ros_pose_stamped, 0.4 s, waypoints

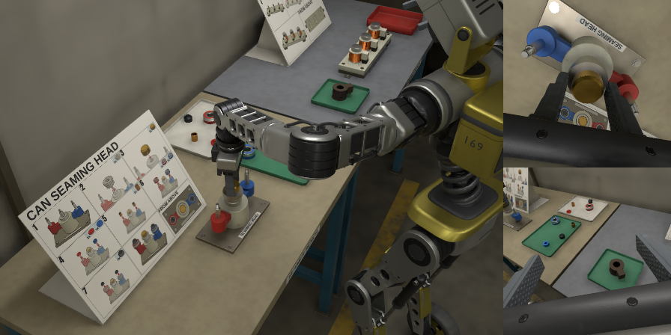R 373 -266 323, 50 80 -34, 86 -50 9, 110. L 305 483 129, 0 0 -100, -65 76 0, 44. Base. Camera -478 1060 1004, 59 -48 -65, -64 -77 -1
right_pose: {position: {x: 0.3733, y: -0.2658, z: 0.3230}, orientation: {x: -0.696, y: -0.432, z: -0.514, w: 0.253}}
right_gripper: {position: 0.1100}
left_pose: {position: {x: 0.3046, y: 0.4829, z: 0.1291}, orientation: {x: -0.348, y: 0.938, z: 0.001, w: 0.001}}
left_gripper: {position: 0.0440}
base: {forward: 0.0000, left: 0.0000, turn_left: 0.000}

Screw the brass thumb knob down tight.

right_pose: {position: {x: 0.3730, y: -0.2658, z: 0.3232}, orientation: {x: -0.696, y: -0.432, z: -0.514, w: 0.253}}
left_pose: {position: {x: 0.3049, y: 0.4828, z: 0.1290}, orientation: {x: -0.692, y: 0.722, z: 0.001, w: 0.001}}
base: {forward: -0.0001, left: 0.0000, turn_left: 0.000}
